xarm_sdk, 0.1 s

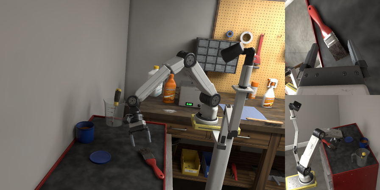R 459 382 78, -33 52 -78, 90 -6 -42, 68. Camera 399 1307 617, 7 -94 -32, -99 -11 8
arm.set_servo_cartesian([458.8, 382.3, 78.0, -151.8, -27.0, 72.4])
arm.set_gripper_position(850)

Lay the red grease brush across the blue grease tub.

arm.set_servo_cartesian([445.1, 377.9, 79.7, -163.2, -26.7, 89.5])
